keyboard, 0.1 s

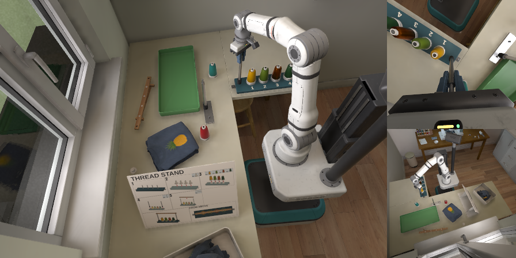R 139 911 937, 0 100 0, -77 0 -64, 13. Base. Camera 1907, -9 85 51, 99 11 0

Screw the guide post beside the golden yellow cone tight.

> r1 z15
